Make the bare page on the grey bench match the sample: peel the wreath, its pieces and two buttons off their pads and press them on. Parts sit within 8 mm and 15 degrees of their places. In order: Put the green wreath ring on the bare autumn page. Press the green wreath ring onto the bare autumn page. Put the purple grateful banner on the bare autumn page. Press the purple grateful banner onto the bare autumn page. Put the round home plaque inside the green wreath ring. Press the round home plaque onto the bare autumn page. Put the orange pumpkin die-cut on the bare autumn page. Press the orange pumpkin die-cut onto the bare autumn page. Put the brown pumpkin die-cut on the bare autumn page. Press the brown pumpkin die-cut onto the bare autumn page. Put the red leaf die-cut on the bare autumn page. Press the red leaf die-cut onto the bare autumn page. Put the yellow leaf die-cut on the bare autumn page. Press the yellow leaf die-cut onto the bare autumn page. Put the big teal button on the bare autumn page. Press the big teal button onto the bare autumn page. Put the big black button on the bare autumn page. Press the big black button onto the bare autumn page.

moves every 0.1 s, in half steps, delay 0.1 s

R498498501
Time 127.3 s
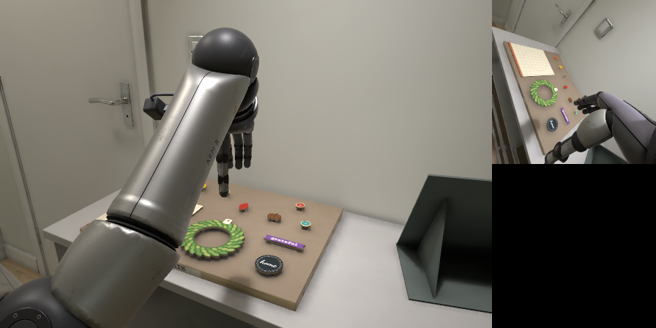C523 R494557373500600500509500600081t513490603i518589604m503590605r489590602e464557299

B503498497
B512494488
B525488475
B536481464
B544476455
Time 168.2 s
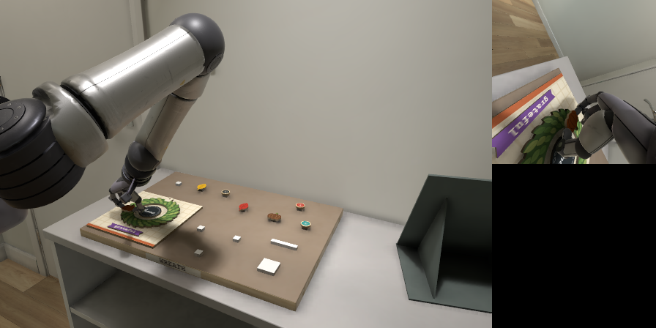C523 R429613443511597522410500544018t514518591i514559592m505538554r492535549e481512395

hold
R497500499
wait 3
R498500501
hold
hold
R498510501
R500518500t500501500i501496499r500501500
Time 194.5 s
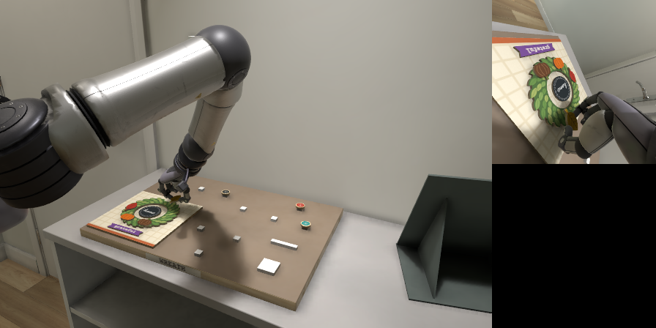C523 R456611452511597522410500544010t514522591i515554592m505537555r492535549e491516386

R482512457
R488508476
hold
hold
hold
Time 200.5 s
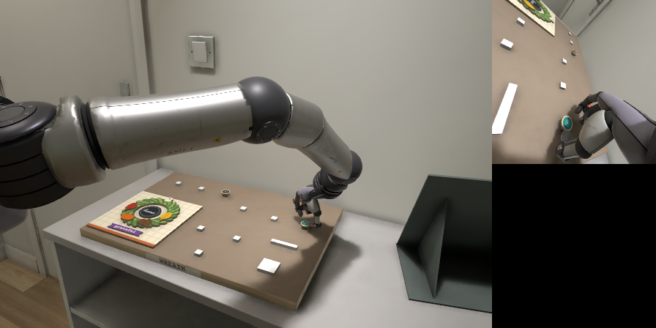C523 R536616435500600500460500591022t514515591i513563591m505537562r492534555e504532370

R498514501t501505500i501495500
Ri501495500
Ri500495500
Rt500502500i500495500
Rt500502499i501495500
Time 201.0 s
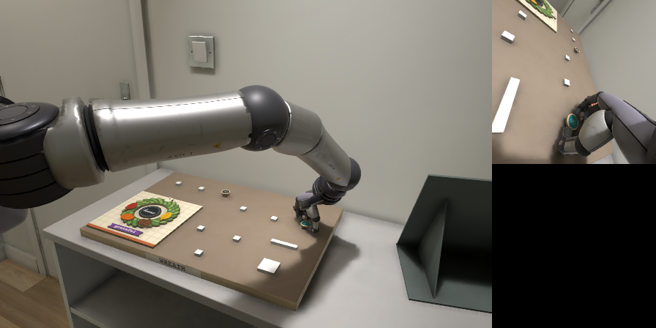C523 R536618435501600500460500591013t515520591i514556592m505537562r492534555e503535371

Rt499500500i500499500
Rt500501499i501498499m500500499
R497492499t500503499i500497498m500500497r500500497
R497482499
R488468502t500504499i500495498m500500497
R466454506m500500497r500500498
R436458516r500500498
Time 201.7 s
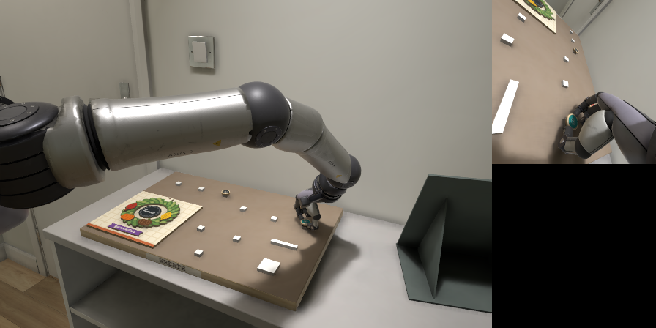C523 R536616435501600500460500591011t514522591i515554591m505537559r492534553e503533371

R403472524m500500497r500500498
R380486531r500500498
R368494535
R364498534m500501498r500501498
R364498534
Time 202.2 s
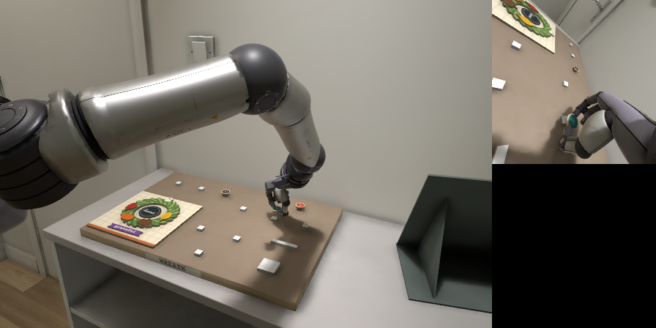C523 R516611440501600500460500592010t514522591i515554591m505537556r492534550e502520369

R364498534
R364498534
R364498534
R364498534
R364498534
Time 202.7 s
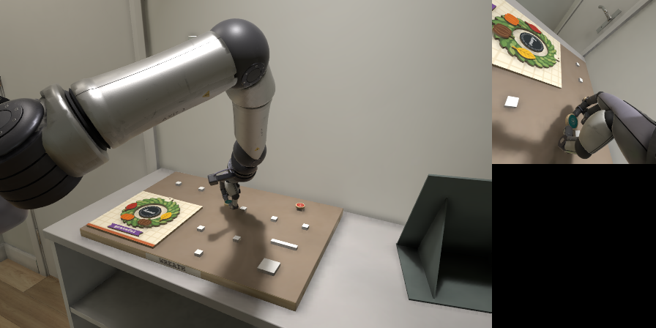C523 R487611448501600500460500592011t514522591i515554592m505538554r492535548e496513377

R364498534
R364498534501500502500
R364500534
R370502534
R378504532
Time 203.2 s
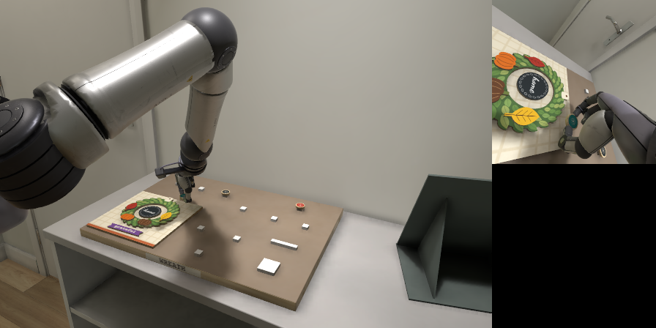C523 R458611456500600500460500592011t514522591i515554592m505538554r492535548e484510390

R395510527
R416514520e454516540
R443514514
R471508507
hold
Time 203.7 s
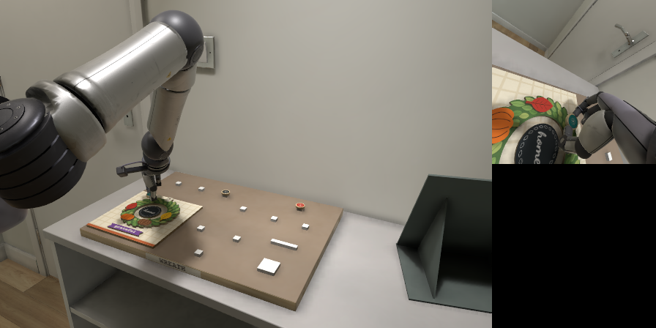C523 R437613462500600500460500592011t514522591i515554592m505538554r492535548e472512401

hold
hold
hold
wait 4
R500510500
R501520502t501502499i501496499
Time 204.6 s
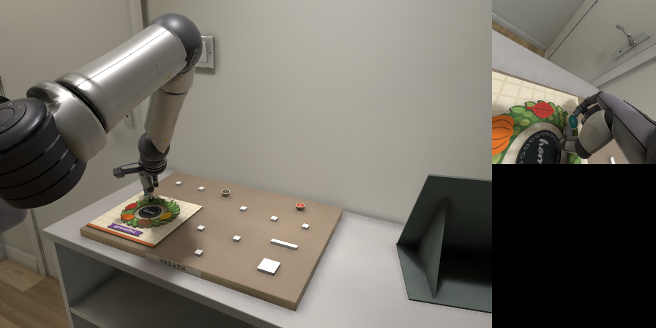C523 R436614462500600500460500592011t514522591i515554592m505538554r492535548e471512401

R501520502t500501500i500499500
Rt500499500i500501500
R498504501t499498500i500502500
Rt499496500i500503500
Rt499495501i499504500
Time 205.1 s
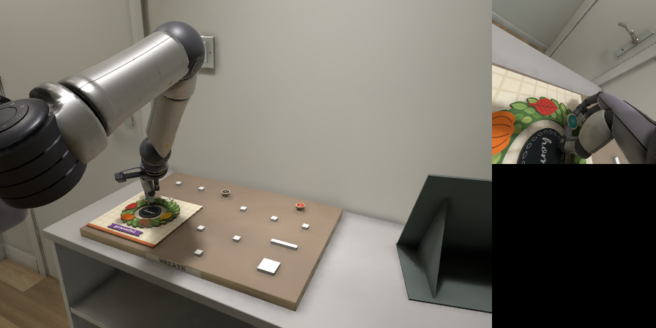C523 R437617462500600500460500592013t514521591i514556592m505538554r492535548e472515402

Rt499496500i499504500
Rt500499499i499504499
Rm500499504r500499503
R497492499i500501500m500500505r500499505
R497480499m500500505
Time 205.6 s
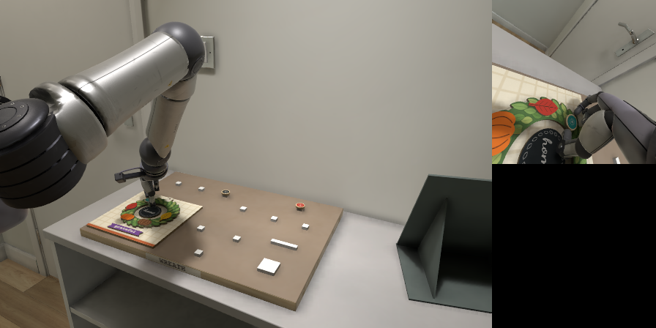C523 R436617463500600500460500592019t514517591i514561591m505537555r492535549e472515402

R503476489495498497500m500500505r500500504
R508478472485498492500
R513490467481500491500r500500502
R507500477
R505510488
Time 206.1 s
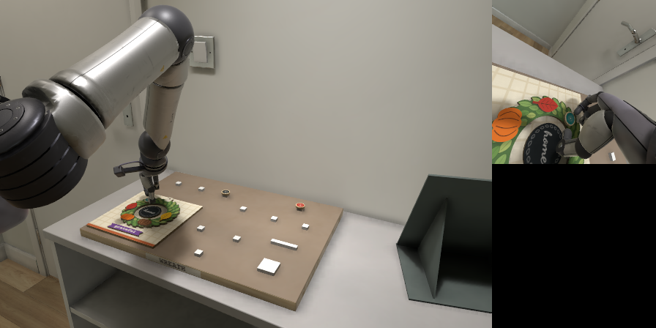C523 R438614459503600494459507591019t514518590i514561592m505537562r492534555e467508402

R501514497
R500512500
hold
R499504498
hold
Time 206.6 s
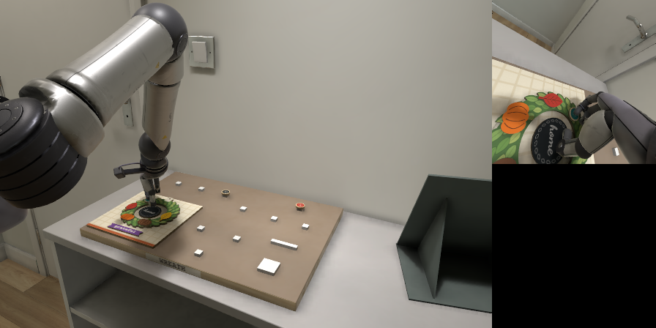C523 R438615458504600491460510591018t514518590i514560591m505537562r492534555e465509403

hold
R499488498
R502472499499498498500t500497500i499505501
R521460508501490497500
R543460516504480499500i500503500
R572472528508470498500
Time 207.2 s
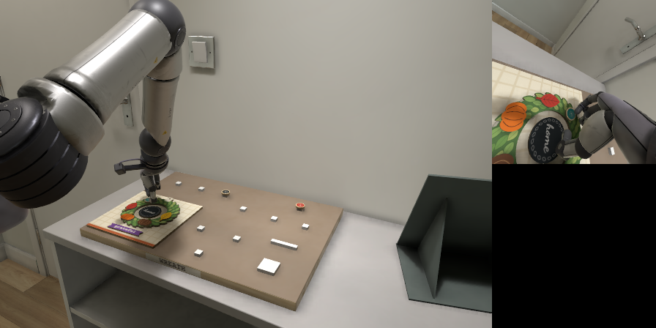C523 R439612458504600491458510590022t514516590i513564592m505537562r492534555e465506401

R591488536510460499500i500499500
R604498539512456498500
R609502539511454496500
R609502539511454496500e548562493
R607502540511454496500
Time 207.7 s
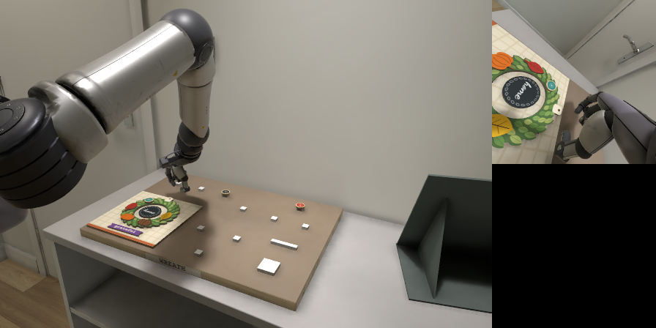C523 R458609466507600500435504576023t514515590i513564592m505537562r492534555e477512397

R605502540511456496500
R602502539511458496500
R590502533510464497500
R570500524508470498500
R542498514506480498500
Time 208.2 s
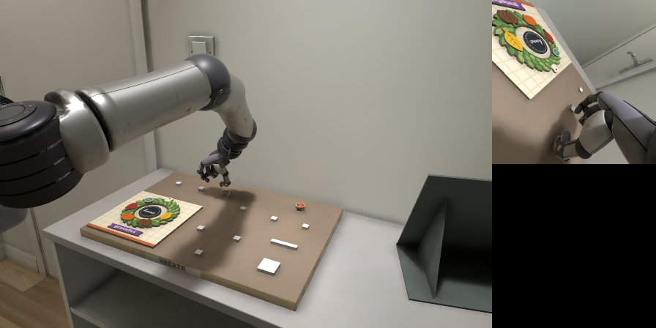C523 R481610475507599510414501551023t514515590i513564592m505537562r492534555e482529399

R519498507
hold
hold
hold
hold
hold
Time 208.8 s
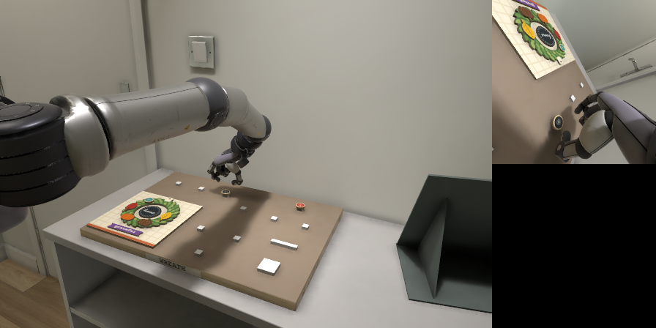C523 R487610476507599513410500543023t514515590i513564592m505537562r492534555e481537400

R496496499
hold
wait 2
R497516499500502500500
R497534497
R497544497
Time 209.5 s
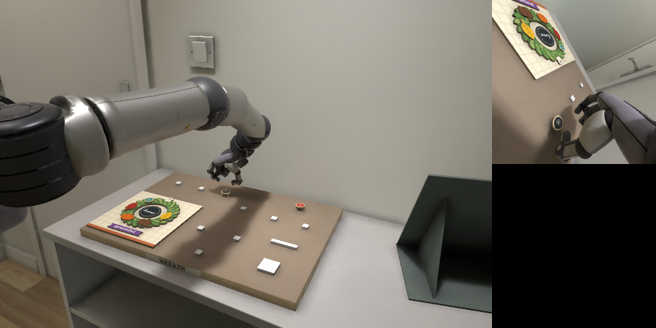C523 R487610477507599513410500543023t514515590i513564592m505537562r492534555e481537400

R497540497t500504500i501496500
R497528499i501495500
R497514499t500504500i501495500
Ri500495500
Rt500503500i500495500
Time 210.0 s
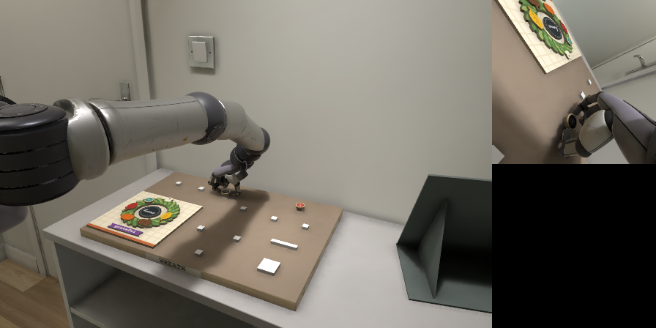C523 R486618476507599513410500544018t514518590i514559592m505537562r492534555e480543401

Ri500495500
Rt501503500i501495500
Rt501503500i500500499
Rt500501500i500498499
Rt500502499i501496498m500500498r500500498
Rm500500497
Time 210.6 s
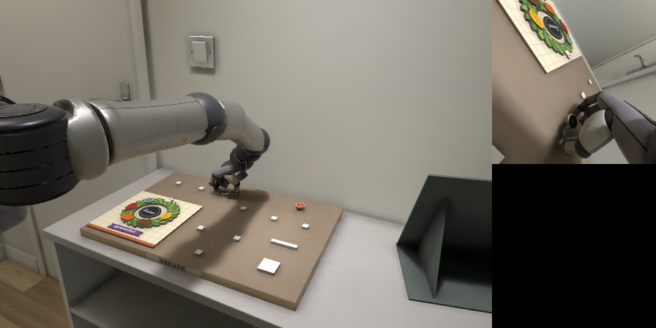C523 R486618476507599513410500544012t514521591i514555592m505537562r492534555e480543401

R497488499t500504498i501494498r500500497
R495476497m500500497
R484460490t500503499r500500498
R466454479m500500497r500500498
R437462461t500501500i501496499r500500498
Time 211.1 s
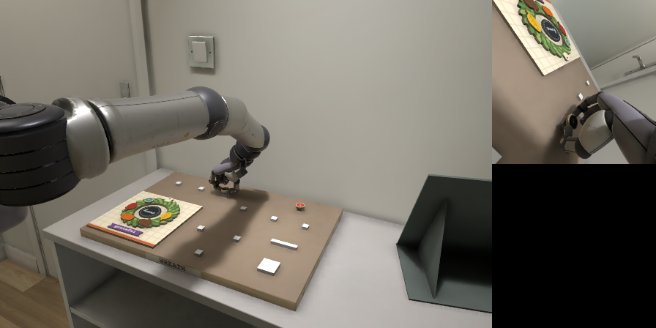C523 R486615476507599513410500544011t514522590i515554592m505537558r492534552e481539400

R411480442r500501498
R392492431500500500500t500501499
R387498426t499502498i500495498
R394502430
R405508438t500503499i501494498m500500499
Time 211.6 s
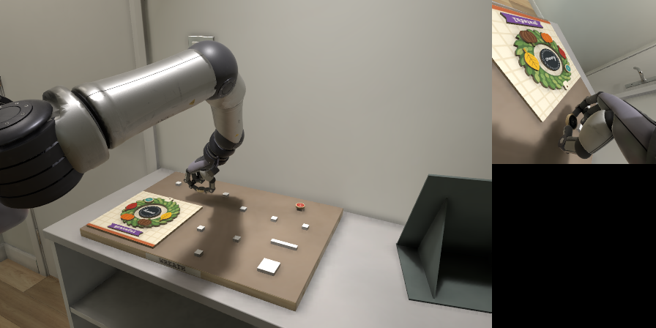C523 R468611465507599514410500544011t514522591i515554592m505537556r492535550e486520394

R424514451r500501499
R442516464
R466512479t500502499i500495498
R482506489501500502500t500501499i500497499
Rm500500501r500499501
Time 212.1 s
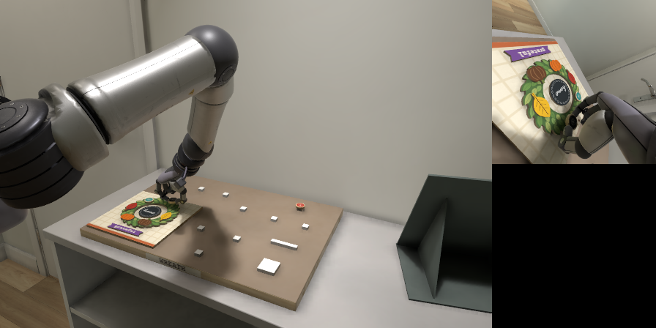C523 R453613455507599514410500544011t514522591i515554592m505537555r492536549e486516392

hold
Ri501496498m500500502r500499502
hold
R500504500
R500514500
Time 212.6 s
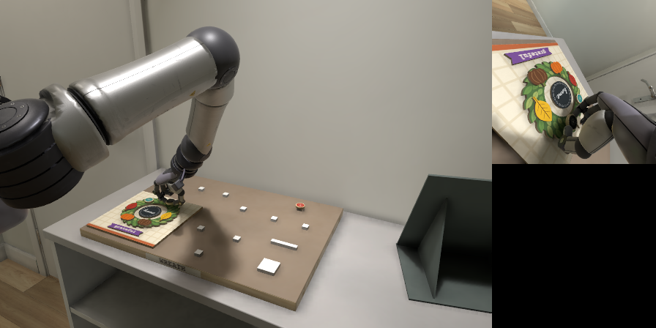C523 R452614454506599514410499544011t514522591i515554592m505537557r492535550e486517392

R500518500497498499500i500498499
R500516500t500501500i500500501
R498508501499500498500t500498500i500501500
Rt500496501i500503500
Rt499495500i499504500
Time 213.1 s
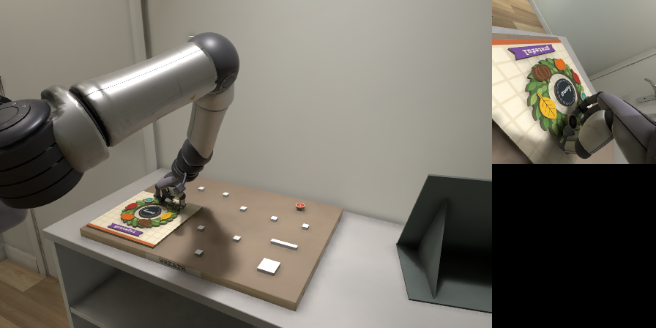C523 R453617455507599513410500544012t514522591i515555592m505537557r492535551e486519393

Rt499495500i499507500m500500501r500500501
Rt500499499m500500503r500499503
Ri499505499m500500504r500499504
Rm500500504
Rt500501500r500500502
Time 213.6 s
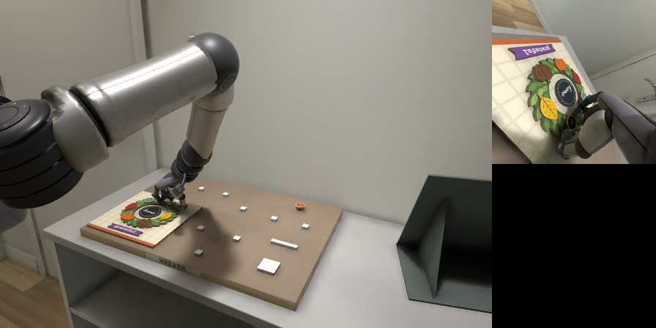C523 R453617454507599513410500544020t514517591i514562592m505537559r492534553e486519393

R497492499i500499500
R497480499i500498500
R508474493498500494500
R527478485493502485500
R534488483490502482500
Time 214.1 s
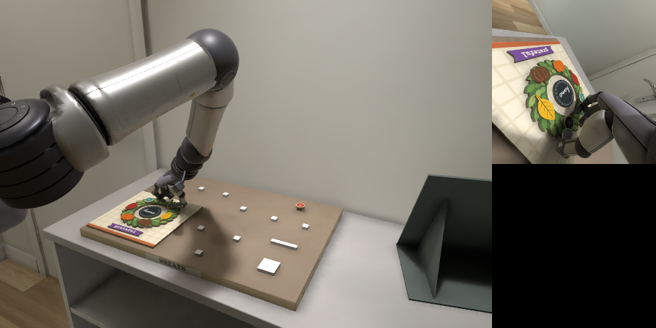C523 R453615454508599513410501544019t514518591i514561591m505537562r492534555e486517392

R526500488
R511508495
R501514497
R497512499
hold
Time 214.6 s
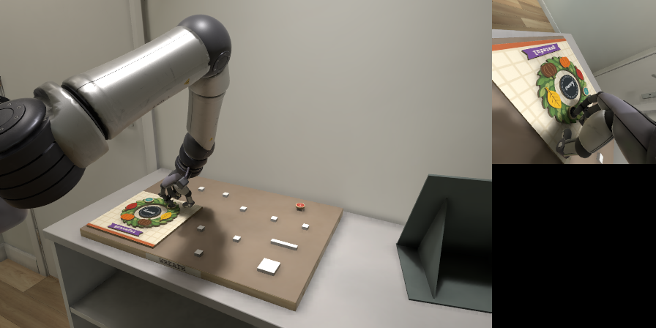C523 R458615452515598509411510545019t514518591i514561591m505537562r492534555e483513393

Ri500500501
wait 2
R499486498
R499468498t499495500i499506502
R503442495t499489503i499515505e486450483
R509424489t499485509i499519512
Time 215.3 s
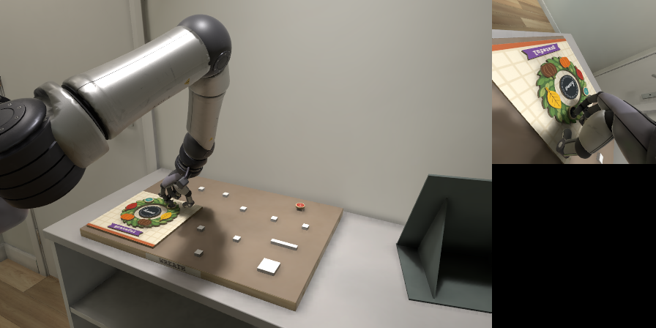C523 R458613452515598509411510545019t514517591i514561592m505537562r492534555e483512392

R526418471497502505500t500482512i500523510
R544420455493502511500t502481509
R561428439492502513500t501486504
R567434433490500516500t499492501
R565440433490500516500
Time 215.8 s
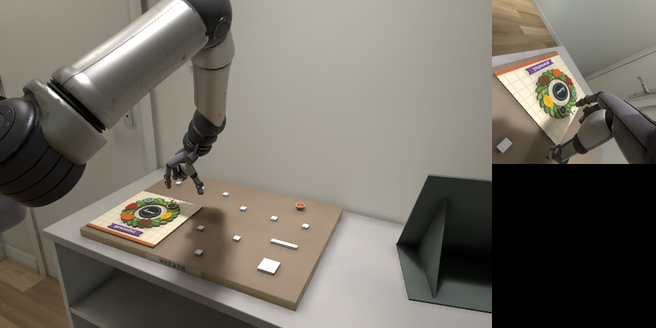C523 R465597445511599506411507545058t514492603i513589603m505537562r492534555e485500382

R562444437492500513500
R550454447493500511500
R537464459494500508500
R522478476495500506500
hold
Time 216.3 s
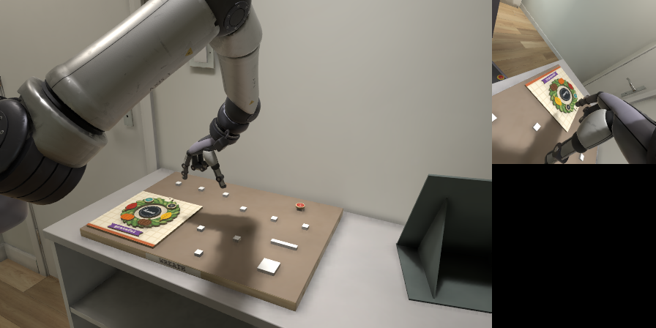C523 R477586432501600501411500545061t512489603i513589603m505537562r492534555e490496367

hold
hold
hold
hold
hold
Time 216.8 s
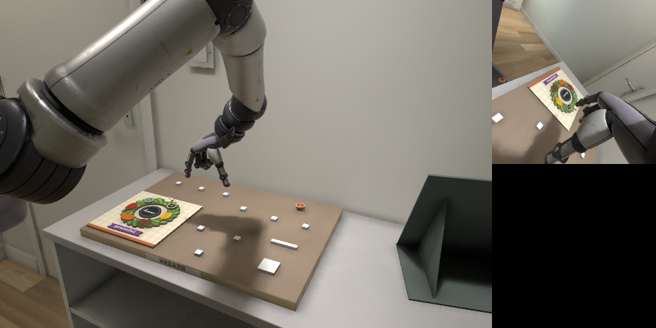C523 R479585431500600500411500545061t512489603i513589603m505537562r492534555e491496366

hold
hold
hold
hold
hold
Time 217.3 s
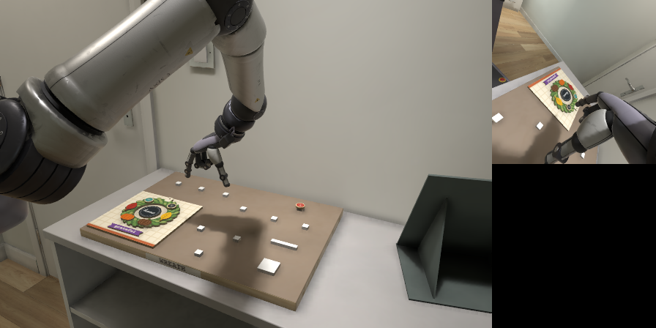C523 R479585431500600500411500545061t512489603i513589603m505537562r492534555e491496366

done
